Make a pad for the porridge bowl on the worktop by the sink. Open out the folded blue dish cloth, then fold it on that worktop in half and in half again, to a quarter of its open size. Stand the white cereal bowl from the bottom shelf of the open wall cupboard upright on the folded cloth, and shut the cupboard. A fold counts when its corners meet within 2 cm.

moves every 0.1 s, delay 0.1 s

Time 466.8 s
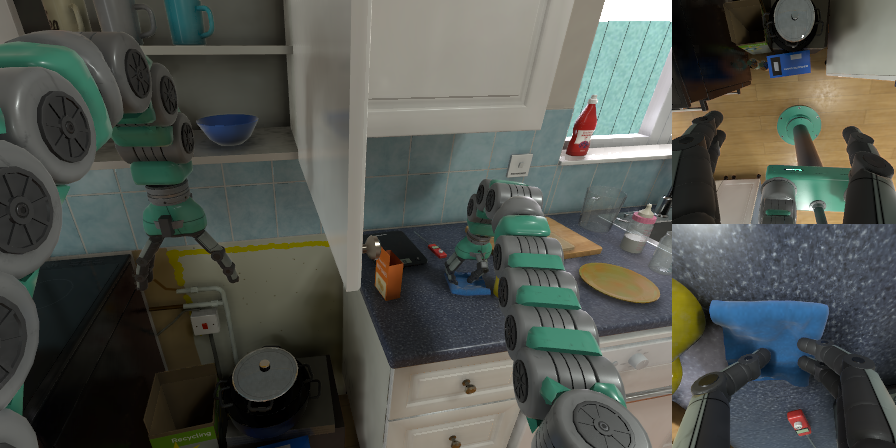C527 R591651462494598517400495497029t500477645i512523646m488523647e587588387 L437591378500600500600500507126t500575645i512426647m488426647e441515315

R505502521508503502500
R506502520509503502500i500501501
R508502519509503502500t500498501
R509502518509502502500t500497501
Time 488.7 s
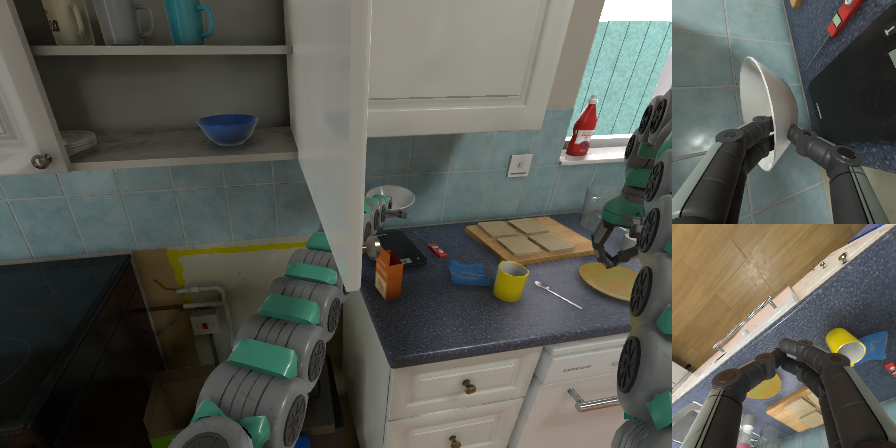C527 R644601408507599512410502544000t500494644i512503646m488503646e606538346 L539614494533540586483592464000t500510644i512495646m488495646e494588374

L548500481501506500500t500476487i500525484m500523486
L549504477500506500500
L548507475500506500500
L547511472499506500500
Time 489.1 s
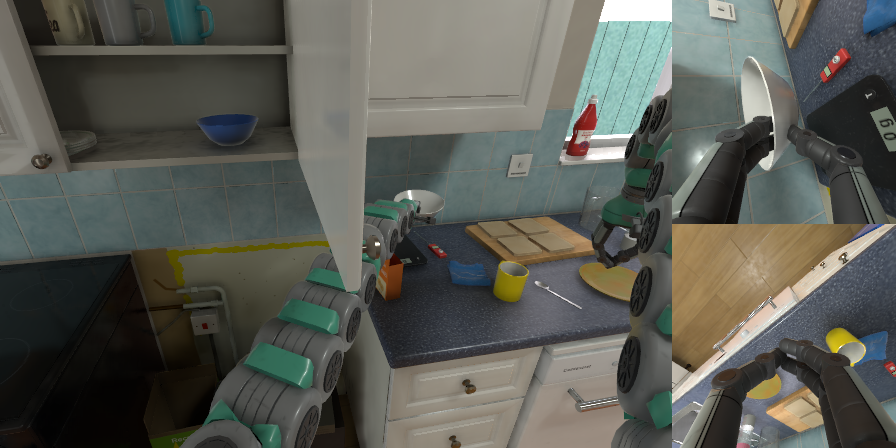C527 R644601408507599512410502543000t500494644i512503646m488503646e606538346 L559615486540540583480592466000t500510644i512495646m488495646e503589371

L545516471498506501500
L539518472498506501500
L536520471498506501500
L529522472497505502500
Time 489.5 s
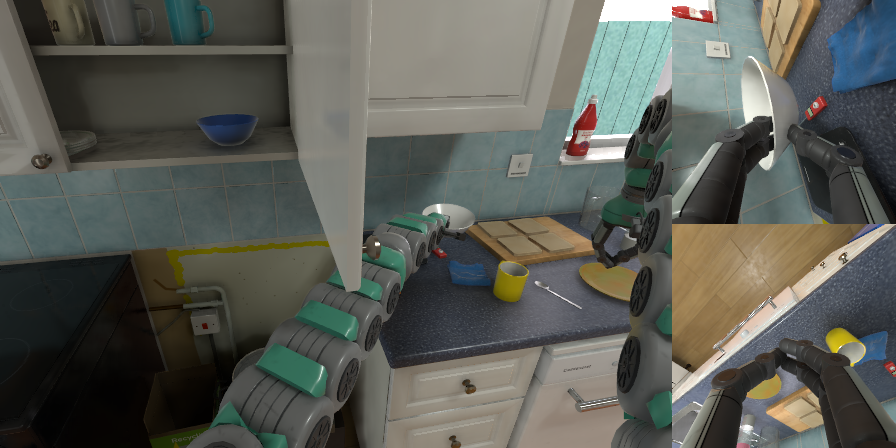C527 R644601408507599512410502543000t500494644i512503646m488503646e606538346 L577622474546542578476591465000t500510644i512495646m488495646e512588365

L523521474497504502500
L514522478497503502500
L509524481497502501500
L505523487
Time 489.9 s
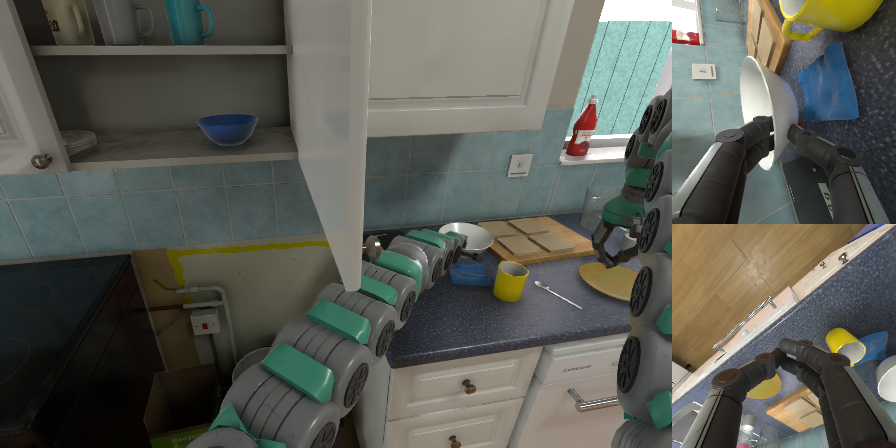C527 R644601408507599512410502543000t500494644i512503646m488503646e606538346 L585631463548547574471588463000t500510644i512495646m488495646e517587361

L503521492
L500515496
hold
hold
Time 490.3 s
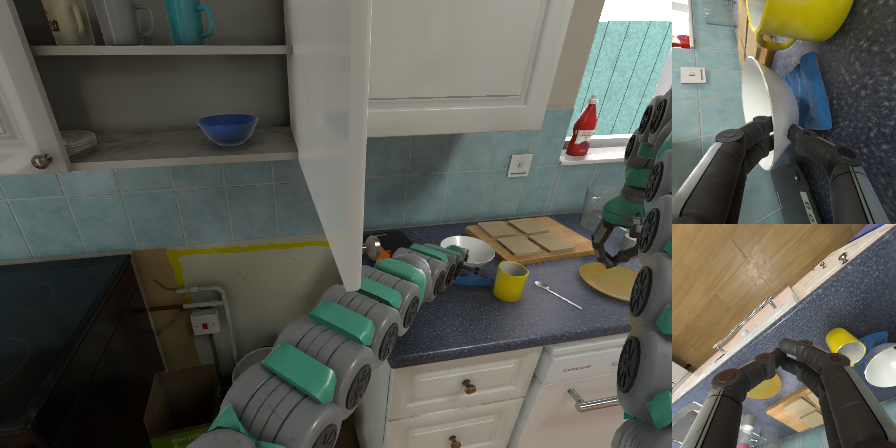C527 R644601408507599512410502543000t500494644i512503646m488503646e606538346 L586639460549548573471588462000t500510644i512495646m488495646e518588359

hold
L500500500500500500500
L500501500
L500506500
L500510500
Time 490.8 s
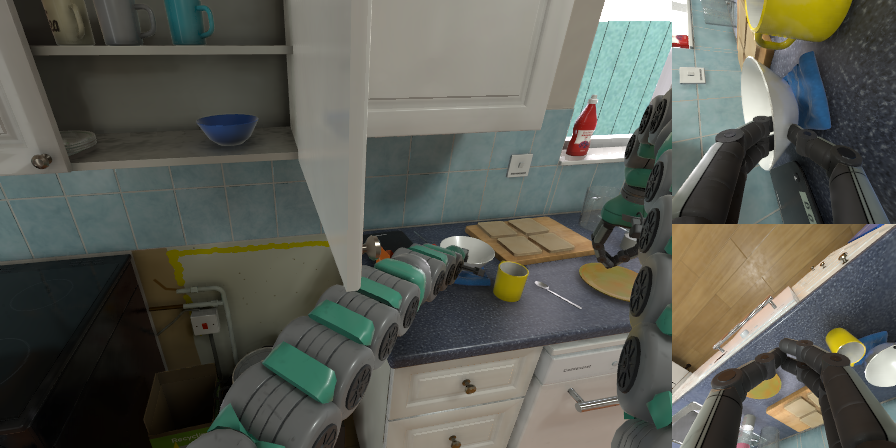C527 R644601408507599512410502543000t500494644i512503646m488503646e606538346 L586639460549548573471588461000t500510644i512495646m488495646e518588359

L500510500
L500507500
L500506499
L500505499
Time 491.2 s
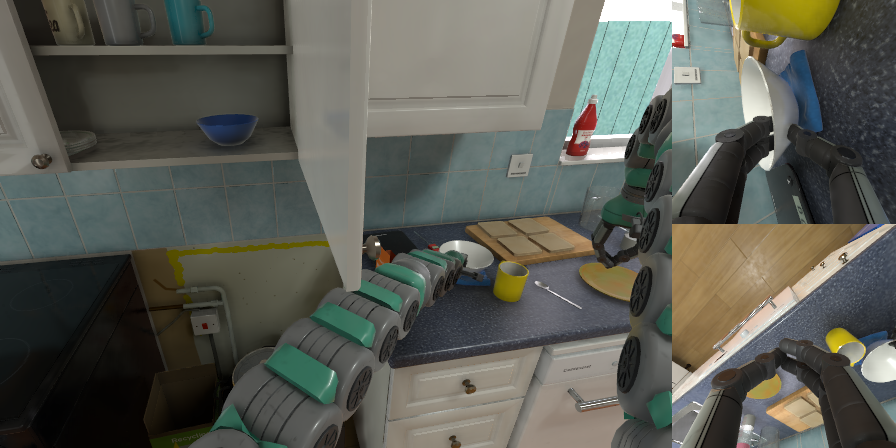C527 R644601408507599512410502543000t500494644i512503646m488503646e606538346 L586643460549548573471587461000t500510644i512495646m488495646e518590360

hold
L500501501500500500500t500484493i500517490m500516492
Lt500496498i500504498m500504498
Lt500501500i500499500m500499500
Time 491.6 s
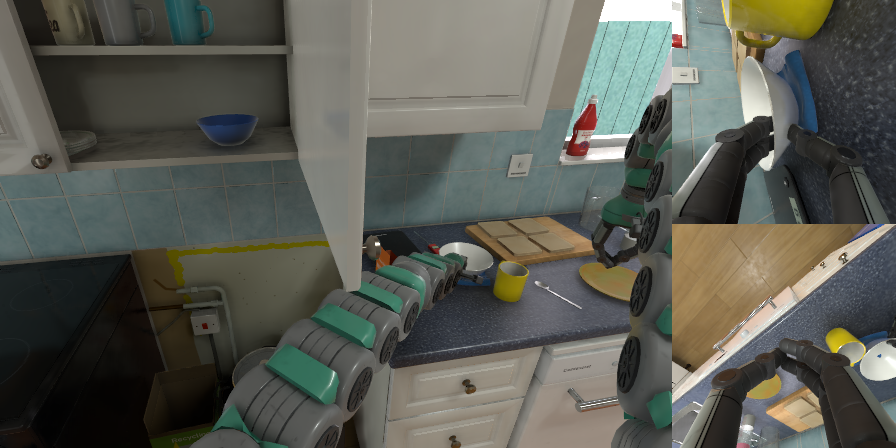C527 R644601408507599512410502543000t500494644i512503646m488503646e606538346 L586645460549549573471587461000t500510644i512495646m488495646e519591360

Lt500501500i500499500m500499500
Lt500501500i500499500m500499500
Lt500502500i500498499m500499499
Lt500507500i500490499m500491499
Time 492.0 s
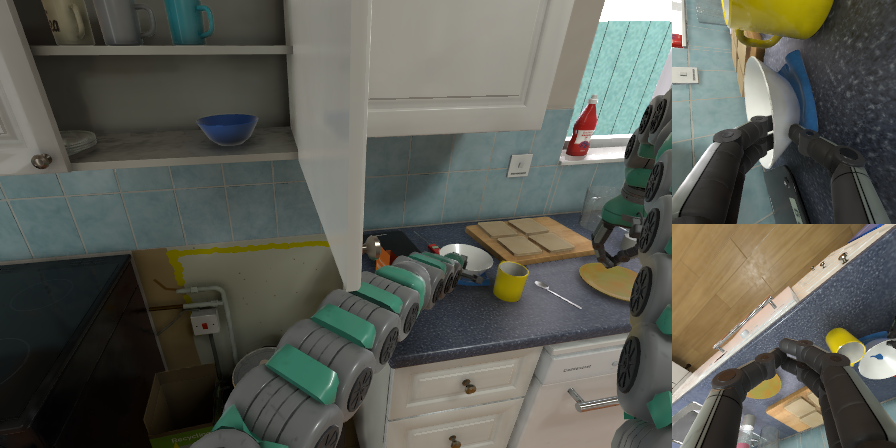C527 R644601408507599512410502543000t500494644i512503646m488503646e606538346 L586644461549548573471587461003t500513644i512492646m488492647e519591360

Lt500513500i500486500m500486499
Lt500512501i500489501m500489500
Lt500505501
Lt500499501
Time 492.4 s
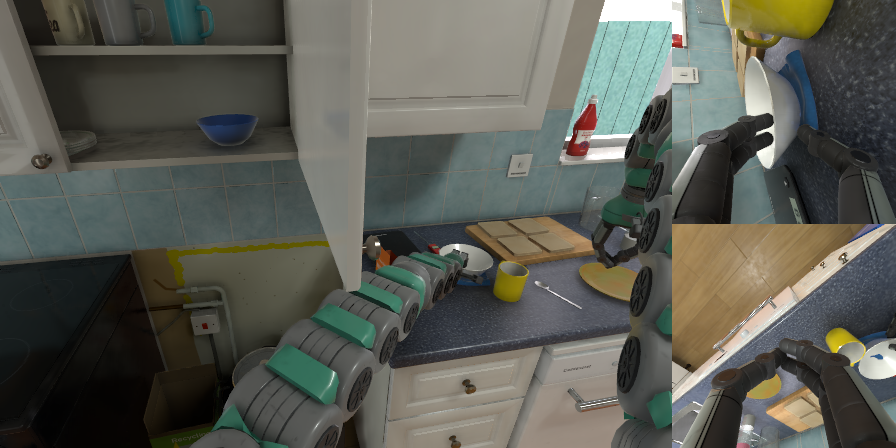C527 R644601408507599512410502543000t500494644i512503646m488503646e606538346 L586644461549548573471587461027t500525645i512480646m488480646e519591360

hold
Lt500498500
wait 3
L499495498498500502500t500502500i500497500m500498500
L498490496495500504500
L497485495493500504500i500498500
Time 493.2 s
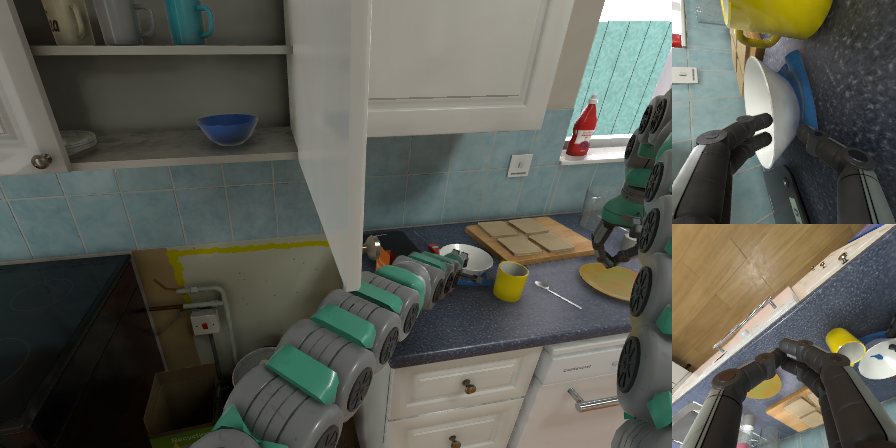C527 R644601408507599512410502543000t500494644i512503646m488503646e606538346 L586644460548550572470587460027t500523646i512479647m488479646e519591360

L497484496493500505500
L496481496493500505500
L495476499493500504500
L489470508496499502500
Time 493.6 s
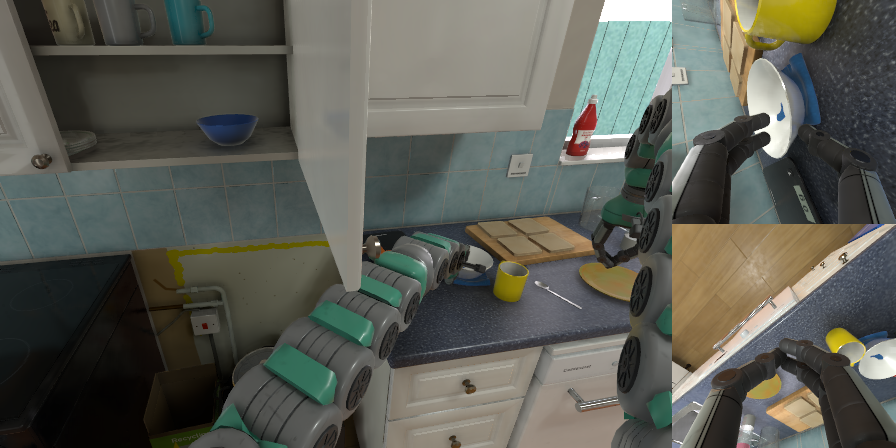C527 R644601408507599512410502543000t500494644i512503646m488503646e606538346 L585638458545559567465581453030t500524646i512477647m488477646e518586360

L484469518500497500500
L475471527503496499500
L467475533505495497500
L460480536506494497500
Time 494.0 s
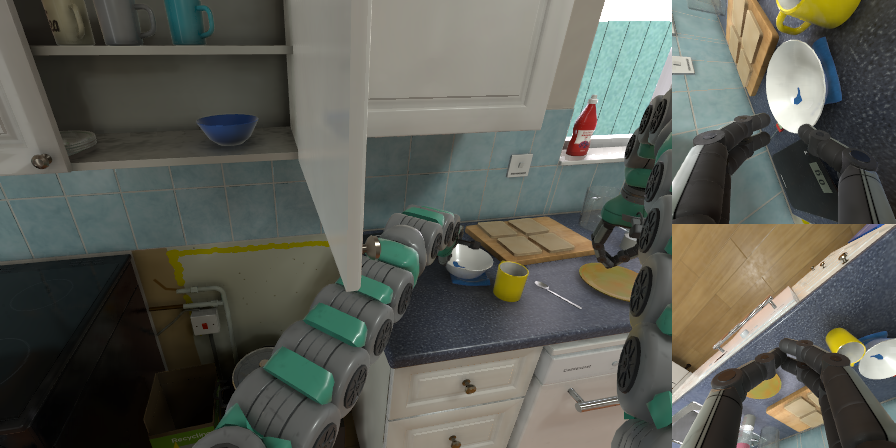C527 R644601408507599512410502544000t500494644i512503646m488503646e606538346 L578625464542561568465579450030t500524646i512477647m488477646e515585364

L458482535506494497500
L456487533505494497500
L454490532505493497500
L452492530505493498500e480504510
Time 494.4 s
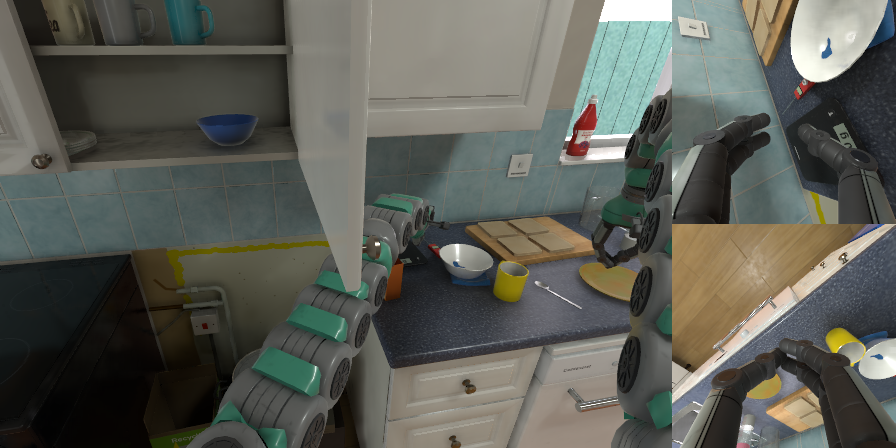C527 R644601408507599512410502543000t500494644i512503646m488503646e606538346 L561618479538554575473584453030t500524646i512477647m488477646e506588370

L450496529504493498500
L450501525503493499500
R500500500 L448505523502493499500
L448507520502494500500
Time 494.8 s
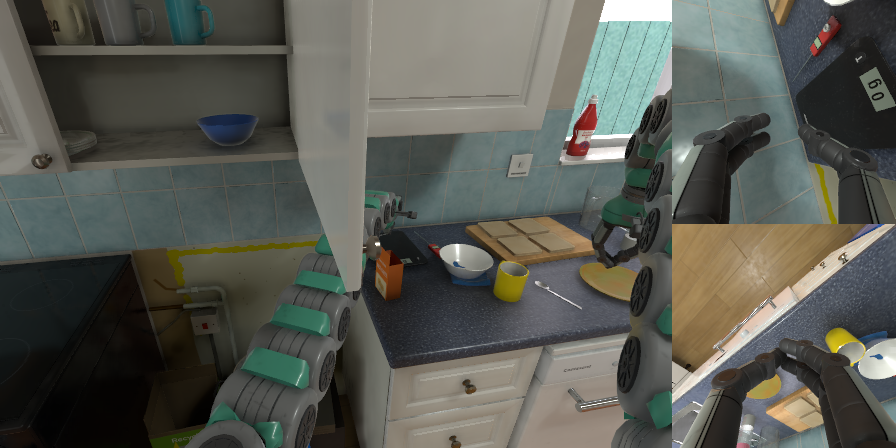C527 R644601408507599512410502543000t500494644i512503646m488503646e606538346 L540616491532549581480587456030t500524646i512477647m488477646e497590375

R500500500 L445507519501494500500
L445507514501493500500
L445507509501493500500
L444505502500494500500
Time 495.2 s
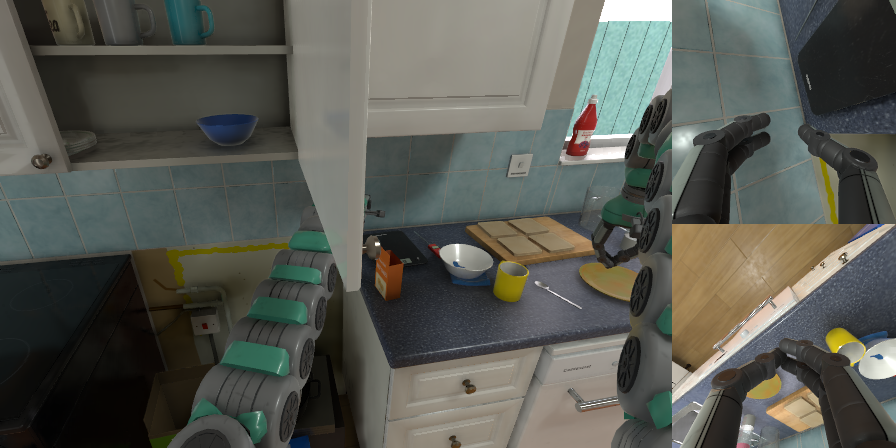C527 R644601408507599512410502543000t500494644i512503646m488503646e606538346 L518619498525547585484588456030t500524646i512477647m488477646e486589378

L443507498499494500500
L444503492499493500500
L445501488499493500500
L445499484499494500500
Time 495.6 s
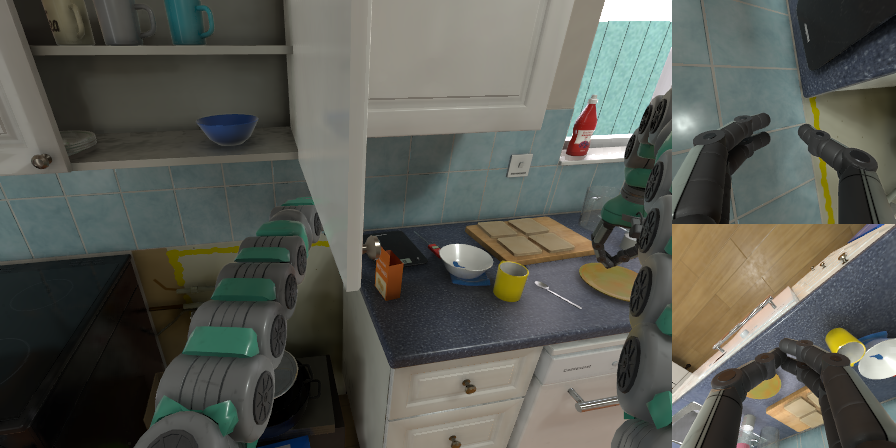C527 R644601408507599512410501543000t500494644i512503646m488503646e606538346 L495621497517547587488588455030t500524646i512477647m488477646e473580375

R499499499 L446497481498494501500
R491497497502499499500 L446496480498494501500
R481493493505498499500 L449496480498494500500
R470489489507497498500 L451498479498494500500e469484483
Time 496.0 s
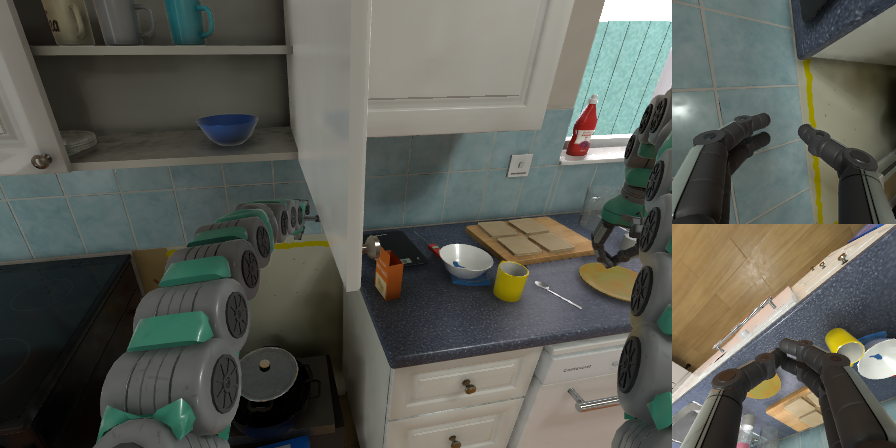C527 R642601408508599513410501543000t500494644i512503646m488503646e605536345 L472620490510548587492588453030t500524646i512477647m488477646e460570368

R466486487509496498500 L456494480498494500500e472485483
R462486486509495497500 L459497480498494500500
R458485485510495497500 L457494478498494500500
R456484484510495497500 L456494475498494500500
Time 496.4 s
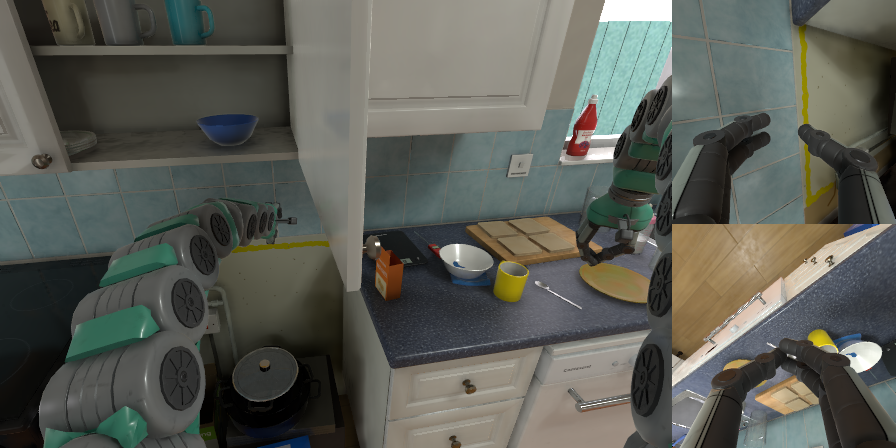C527 R629596403510596525408500538000t500494644i512503646m488503646e592524331 L453618481503550587496587450030t500524646i512477647m488477646e447563361

R453483483511495498500 L456495472497494500500
R451482482512494498500 L453493470497493500500
R450481482512494497500e460484451 L452493468497493500500
R450481482512494497500e460488453 L452492468497493500500
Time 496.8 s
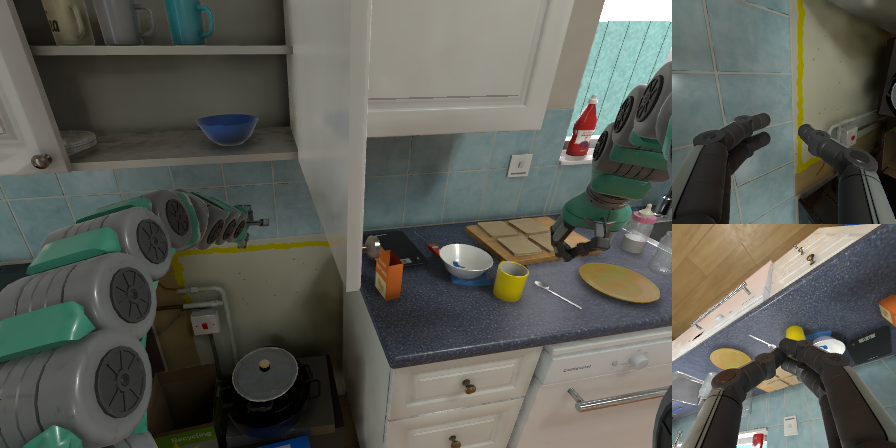C527 R610589397511591541405498531000t500494644i512503646m488503646e576515312 L435616470495552585501585448030t500524646i512477647m488477646e437553353

R450483483512494497500 L453492469498493499500
R449483482512494497500 L454492469498493499500
R450482483512494497500 L454494468497493500500
R450482483512493498500 L455492467497493500500
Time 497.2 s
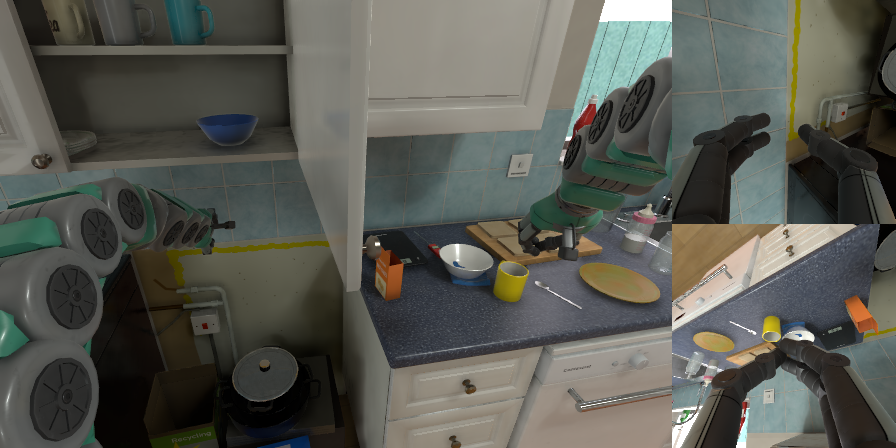C527 R589581390512581557403498523000t500494644i512503646m488503646e560511292 L415613457487555583506584446030t500524646i512477647m488477646e428546343

R450483482512492498500 L455492466497492499500
R451482484513491499500 L457493464497492499500
R453482484513489500500 L458493462496492499500e476487471
R456482487513487501500 L459492461496492499500
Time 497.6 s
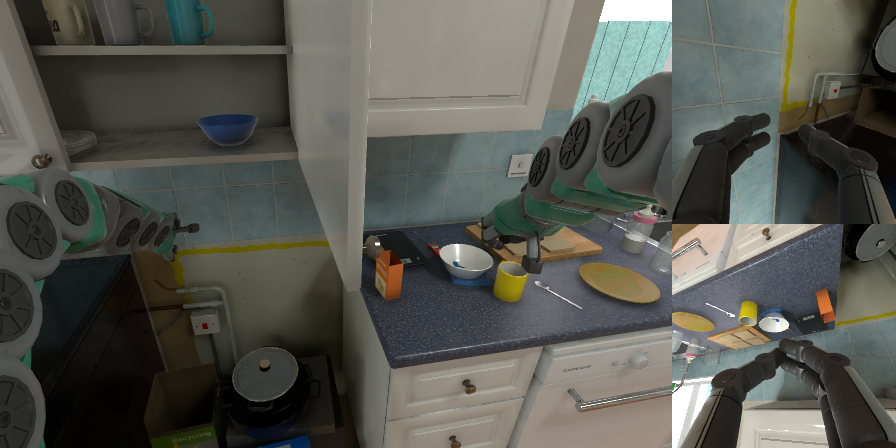C527 R569574383507569572401498512000t500494644i512503646m488503646e551512272 L396610443479558579513582444030t500524646i512477647m488477646e420540332

R461485490512486501500 L460493460496492499500
R466487492512485502500 L462492458496492499500
R472487494511485503500 L465492456496492498500
R475490496510485503500 L467493455496491498500
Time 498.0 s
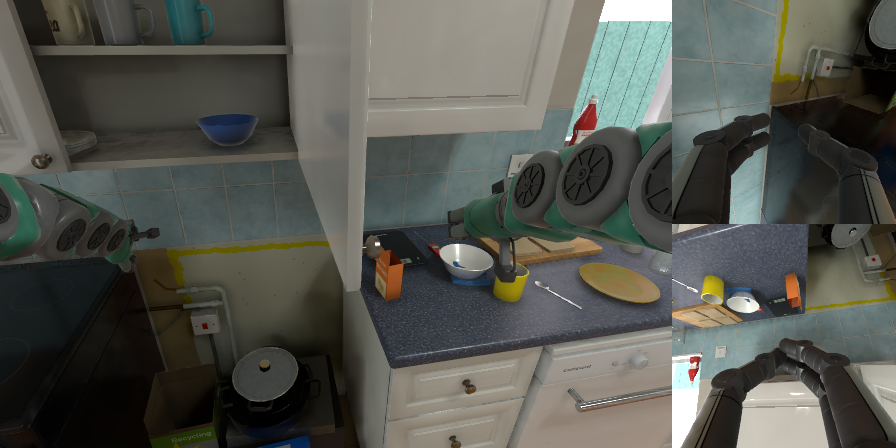C527 R552567378492555583400497492000t500494644i512503646m488503646e557514259 L379606425472562573521579442030t500524646i512477647m488477646e411535319

R476489497510484503500 L467493454495491498500
R476489497510484504500 L467491454495492498500
R477488497511484504500 L468492454496492498500
R476489496511485503500 L468493454496491498500
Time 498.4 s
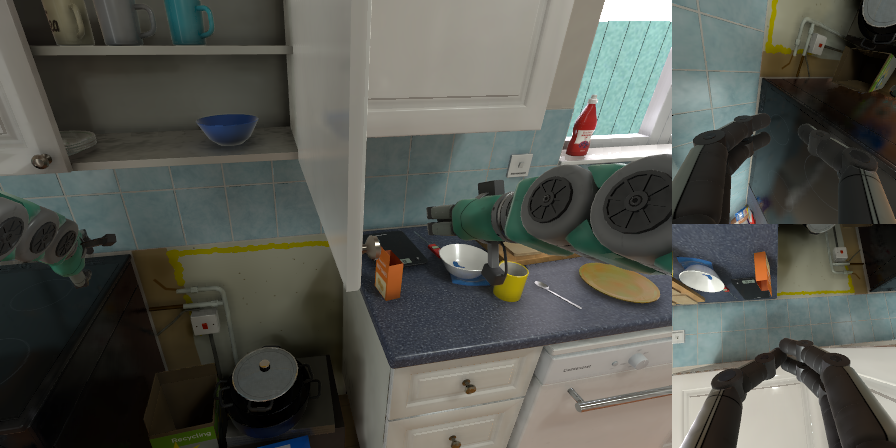C527 R541562377471542586405495470000t500494644i512503646m488503646e574519257 L366604406465567566530575441030t500524646i512477647m488477646e405530305

R475490496510485503500 L468492454496491498500
R475490497510484503500 L468492454495492498500
R478489498510485503500 L470494456495492498500e486497470
R481490498509487503500 L474495462496493498500e488498474
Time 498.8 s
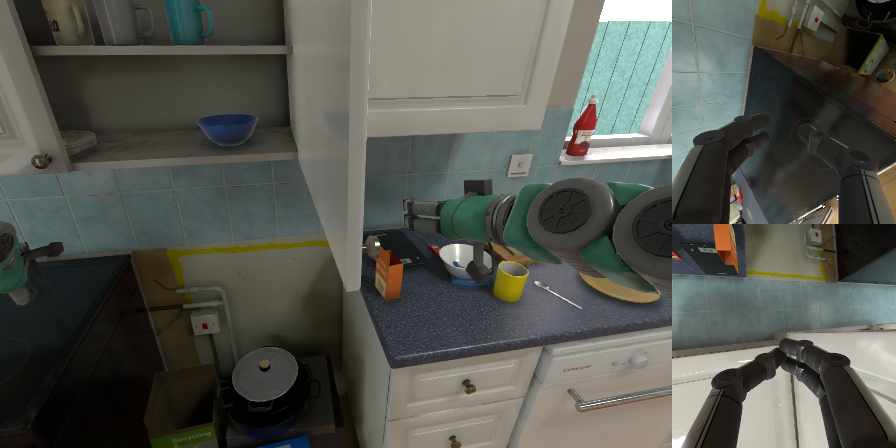C527 R530557375450528582414497449000t500494644i512503646m488503646e590530261 L352601386460571558539571441030t500524646i512477647m488477646e400527291

R485493498507490502500 L479496470497494499500e492498481
R490496499504493502500 L486496480498496500500
R496498500502497501500 L493498490
R499499500
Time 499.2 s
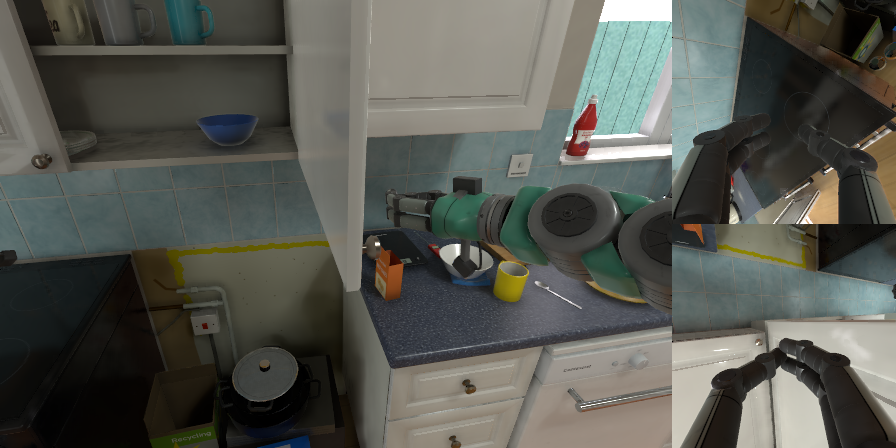C527 R523554374438518576422500437000t500494644i512503646m488503646e599539267 L344599374457574552545568442030t500524646i512477647m488477646e396526282

hold
hold
R490500498500498500500
R480500496500495500500
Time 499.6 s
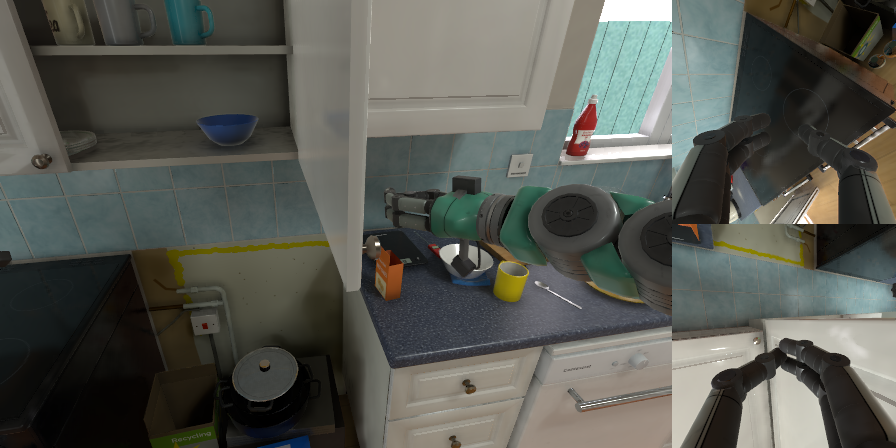C527 R523553374437517576423500436000t500494644i512503646m488503646e600540267 L343599373457574552545567441030t500524646i512477647m488477646e396526281

R473500495500493500500
R471500495500493500500
R468500495500494500500
R467500495500495500500
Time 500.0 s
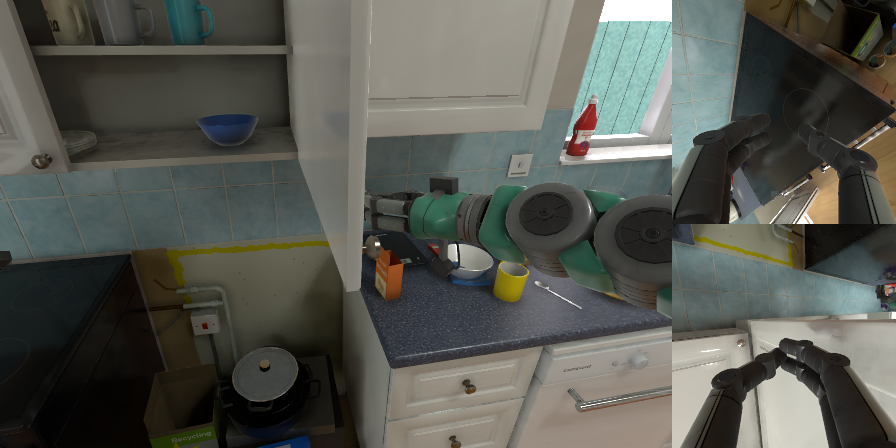C527 R513553372431518571428500430000t500494644i512503646m488503646e598540272 L343599373457574552545567441030t500524646i512477647m488477646e396526281

R466500495500495500500
R466500495500495500500
R464501496500496500500i500499500
R464501497500496501500m500499500 L500500500
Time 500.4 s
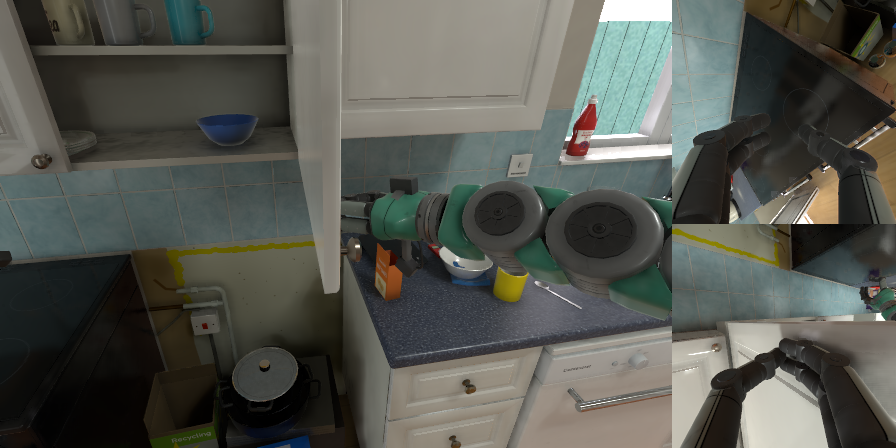C527 R499553370427518565433500425000t500494644i512503646m488502646e593537279 L343599373457574551545567441030t500524646i512477647m488477646e396526281

R461500499500496501500t500502500
R458500501500497500500
R455501503501497500500
R453501505501497500500
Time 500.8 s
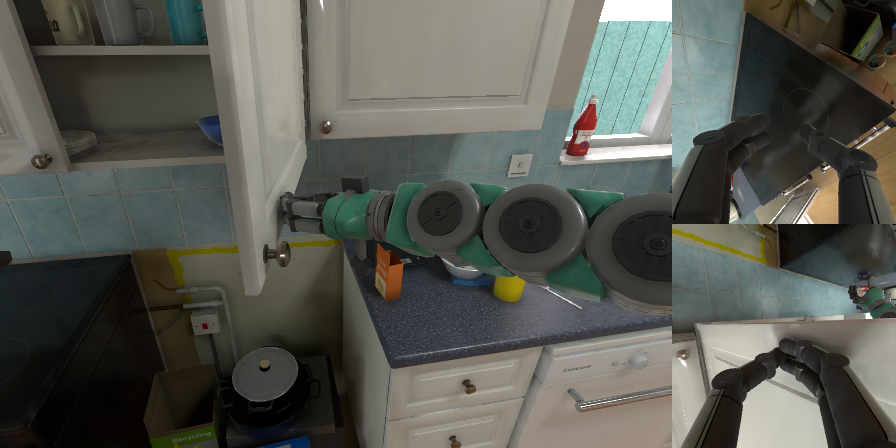C527 R483553370423518562437500422000t500494645i512503646m488502646e584532286 L343599373457574551545567441030t500524646i512477647m488477646e396526281

R453501509
R454500511500499500500
R454499515500500501500
R453500519m500500499
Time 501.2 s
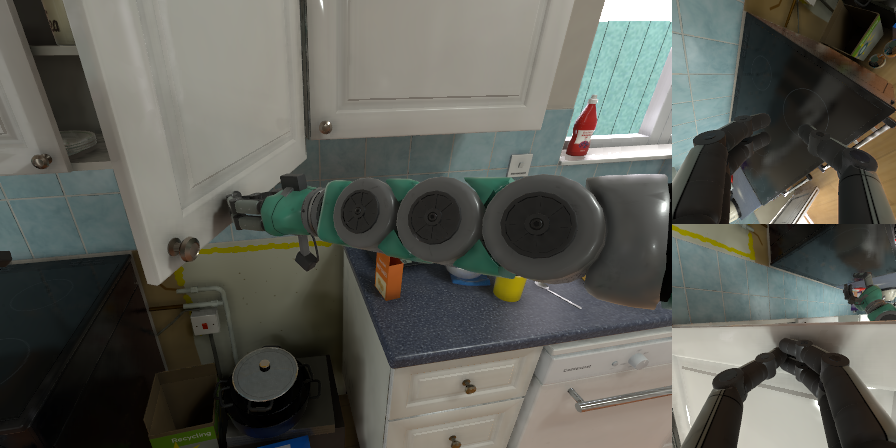C527 R464554373421518559440500420000t500494645i512503646m488502646e569527296 L343599373456574551545567441030t500524646i512477647m488477646e396526281

R453501521501502501500e452496523
R454500524501503500500
R457502528500504500500t500502499 L500500500500500499500
R459500531500504501500m500499500
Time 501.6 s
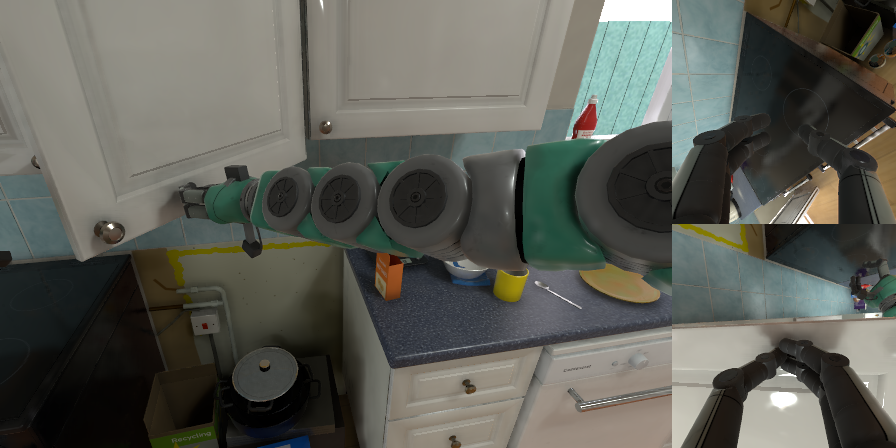C527 R444554381422518560439500421000t500494645i512503646m488503645e549524305 L343599373456574552545567441030t500524646i512477647m488477646e396526281

R462500533500505501500
R465500534501505501500
R469500534501506500500
R473501535500506500500
